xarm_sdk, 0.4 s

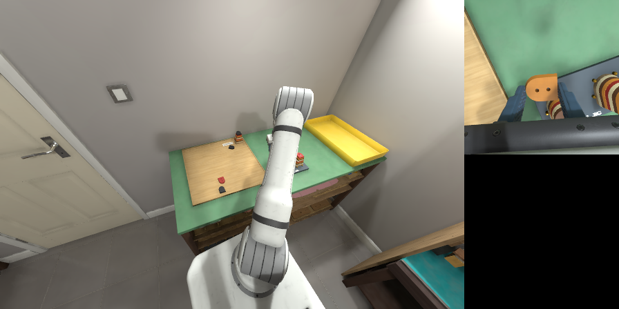R 533 -425 911, 9 -11 -99, -33 -94 7, 46. Base. Head -25 45. Camera -2 116 1578, 64 -30 -71, -42 -91 0
arm.set_servo_cartesian([533.1, -425.1, 910.5, 175.8, -7.1, -18.9])
arm.set_gripper_position(353)
base.move(0.0, 0.0, 0.0)
head.move(-24.9, 45.0)

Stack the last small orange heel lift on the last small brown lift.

arm.set_servo_cartesian([507.4, -434.0, 921.7, 177.7, -3.9, -50.6])
arm.set_gripper_position(305)
base.move(0.1, 0.0, 0.0)
